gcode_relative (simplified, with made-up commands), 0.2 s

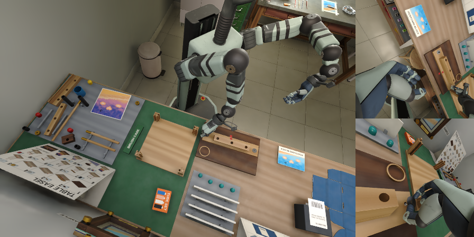R 365 -247 46, 4 -3 -100, -11 -99 3, 10, tips 15 23 91, 15 54 92, 5 38 55, -8 35 49. L 474 141 244, -32 -91 -27, -39 -14 91, 20, tips 12 -23 105, 18 -55 105, 4 -55 105, -10 -56 102. Base. Camera 526 -590 962, -33 26 -91, 55 83 3

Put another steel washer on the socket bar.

T1 G91 G1 X0.2 Y-0.2 Z-2.4 A0.0 B0.0 C0.0 S0.0
T2 G91 G1 X0.0 Y0.0 Z0.0 A0.0 B0.0 C0.0 S19.1
